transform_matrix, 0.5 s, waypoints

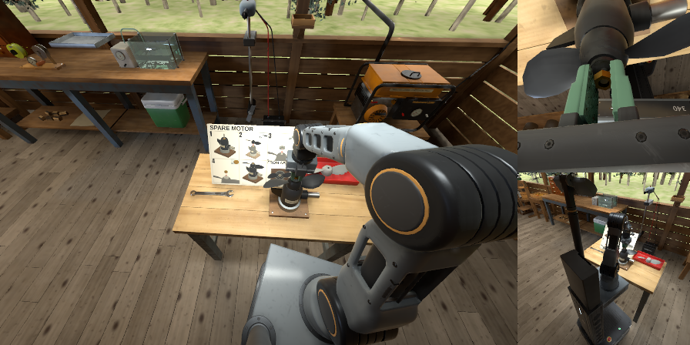R 412 164 234, 1 1 -100, 18 -98 0, 17. Base. Head 17 53. Camera 11 188 752, 57 18 -80, 29 -96 0
matrix: 0.983 0.181 0.007 0.412 0.181 -0.983 0.006 0.164 0.008 -0.005 -1.000 0.234; gripper: 0.017
base: 0.000 0.000 0.000
head: 0.296 0.927

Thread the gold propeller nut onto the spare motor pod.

matrix: 0.989 0.147 0.008 0.412 0.147 -0.989 0.006 0.164 0.008 -0.005 -1.000 0.232; gripper: 0.012
head: 0.294 0.926
